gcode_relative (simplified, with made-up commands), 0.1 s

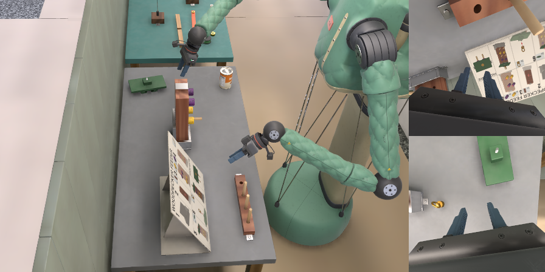R 778 -210 143, 36 9 -93, 23 -97 0, 46. L 591 372 136, 77 11 -62, 26 84 48, 32. Camera 856 1574 1527, -8 -69 -72, -100 8 4

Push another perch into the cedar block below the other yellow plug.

T2 G91 G1 X-5.5 Y13.4 Z2.3 A-2.2 B2.5 C2.3 S31.5
